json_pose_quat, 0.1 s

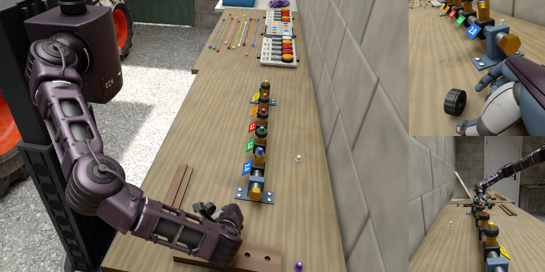R 457 -206 860, -54 47 -70, 66 75 0, 31, tips 12 9 104, 12 69 105, 6 37 62, -8 34 55, -18 33 49. Base. Camera 532 -716 1495, -16 78 -60, 98 21 0
{"arm": {"position": [0.457, -0.206, 0.860], "rotation": [0.365, -0.323, -0.862, -0.136], "gripper": 0.031, "thumb": [0.012, 0.009, 0.104], "index": [0.012, 0.069, 0.105], "middle": [0.006, 0.037, 0.062], "ring": [-0.008, 0.034, 0.055], "little": [-0.018, 0.033, 0.049]}, "base": [0.000, 0.000, 0.000]}

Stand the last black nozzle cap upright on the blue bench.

{"arm": {"position": [0.448, -0.199, 0.860], "rotation": [0.366, -0.319, -0.864, -0.135], "index": [0.012, 0.068, 0.105]}}
